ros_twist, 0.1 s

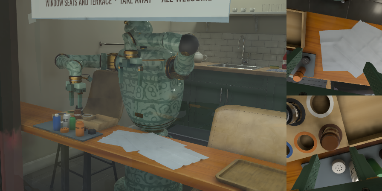R 479 -184 107, 0 0 -100, 0 100 0, 54. L 394 119 255, 0 0 -100, 0 100 0, 110. Base. Camera 1525 1072 474, -78 -60 -19, -61 79 4

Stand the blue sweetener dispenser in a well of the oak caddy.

right_twist: {linear: {x: 0.183, y: 0.048, z: 0.004}, angular: {x: 0.00, y: 0.00, z: 0.00}}
right_gripper: {position: 0.054}
left_twist: {linear: {x: 0.000, y: 0.000, z: 0.000}, angular: {x: 0.00, y: 0.00, z: 0.00}}
left_gripper: {position: 0.110}
cmd_vel: {linear: {x: 0.000, y: 0.000}, angular: {z: 0.00}}
